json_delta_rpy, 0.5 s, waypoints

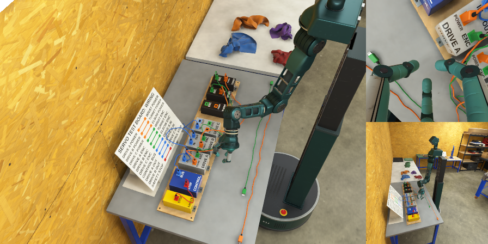R 292 390 139, 16 15 -98, 58 -81 -3, 33, tips 0 -24 153, 22 13 152, -22 13 152. Base. Camera 5 1258 1556, 31 -54 -78, -90 -44 -5

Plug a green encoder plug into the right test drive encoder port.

{"arm": {"position": {"x": -80.0, "y": 21.4, "z": -42.7}, "rotation": {"roll": 26.4, "pitch": 16.3, "yaw": -5.4}, "thumb": {"thumb_x": 0.0, "thumb_y": -0.8, "thumb_z": -0.5}, "index": {"index_x": -0.3, "index_y": 0.2, "index_z": -0.1}, "middle": {"middle_x": 0.4, "middle_y": 0.2, "middle_z": -0.1}}, "base": {"forward": 0.1, "left": 0.0, "turn_left": 0.0}}
